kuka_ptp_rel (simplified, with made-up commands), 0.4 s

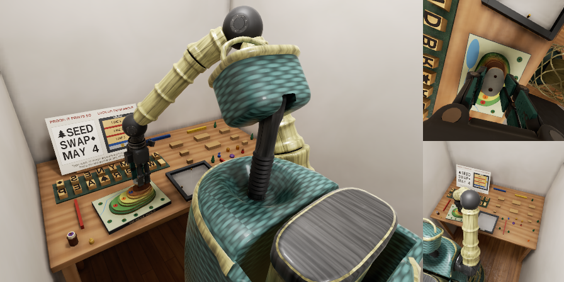R joints 151 -2 38 116 -24 -42 -41, 563 89 119, 0 0 -100, -100 -9 0, 39. Torso joints 516. Base. Camera -219 348 740, 69 -54 -49, -59 -80 5

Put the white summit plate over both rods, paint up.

PTP_REL {A1 -0.22, A2 -0.21, A3 -0.07, A4 -0.02, A5 -0.05, A6 0.26, A7 0.07}
GRIP(26.2)
